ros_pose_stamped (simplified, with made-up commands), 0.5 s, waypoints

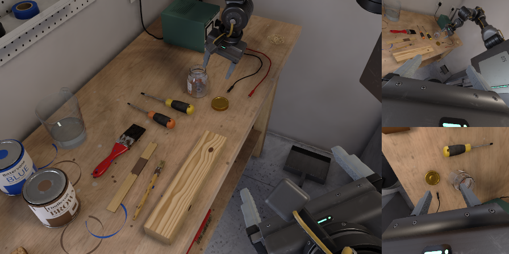R 350 -496 147, 18 -17 -97, 70 -67 25, 70. L 486 93 450, -24 -87 -44, -92 5 39, 110. Camera 662 265 788, -19 -64 -74, -95 30 -2
right_pose: {position: {x: 0.3503, y: -0.4963, z: 0.1475}, orientation: {x: 0.913, y: 0.389, z: 0.048, w: 0.115}}
right_gripper: {position: 0.0697}
left_pose: {position: {x: 0.4861, y: 0.0932, z: 0.4502}, orientation: {x: 0.653, y: -0.542, z: 0.219, w: 0.481}}
left_gripper: {position: 0.1100}

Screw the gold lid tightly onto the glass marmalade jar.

right_pose: {position: {x: 0.3428, y: -0.4824, z: 0.1034}, orientation: {x: 0.800, y: 0.598, z: 0.008, w: 0.046}}
right_gripper: {position: 0.0840}
left_pose: {position: {x: 0.4858, y: 0.0928, z: 0.4504}, orientation: {x: 0.653, y: -0.542, z: 0.219, w: 0.481}}
